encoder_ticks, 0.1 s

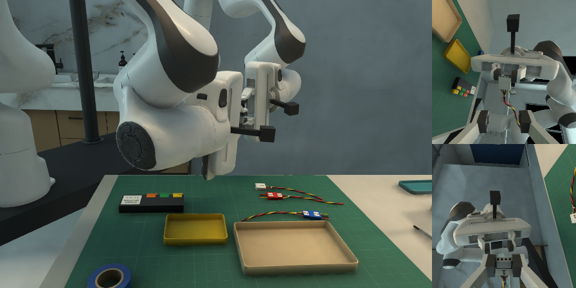R joints -23 22 32 123 86 73 -53, 594 -104 206, 0 100 -7, 3 -7 -100, 20. L joints 31 18 -7 121 105 69 -50, 561 -41 211, 0 -99 -14, 0 -14 99, 38. Camera 887 -614 370, -53 77 -35, 81 58 5
1784,2300,2414,3446,3022,2883,1441,20,2404,2256,1969,3428,3246,2838,1478,38

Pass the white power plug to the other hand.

1784,2323,2423,3442,3052,2902,1435,0,2383,2298,1979,3407,3291,2906,1447,38
